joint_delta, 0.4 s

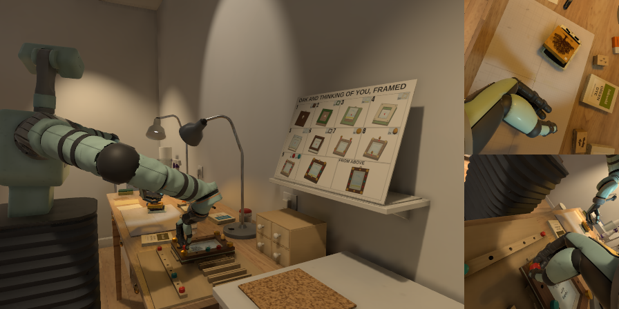R joints 56 68 -71 84 145 -78 -76, 430 -288 77, -1 0 -100, -34 94 1, 8, tips 13 28 105, 17 50 106, 4 48 105. L joints 62 67 -87 128 54 -88 -86, 447 241 112, 90 -15 -42, 33 -41 85, 13, tips 10 -16 105, 17 -43 105, 3 -42 105. Torso joints 270. Base. Camera 198 -1168 445, 41 91 -9, 91 -41 -1

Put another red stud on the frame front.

R532412500390499469505492t501512496i499492498m500495498 L500501500503499498502499t500500500i500501500m500501500 B500500500
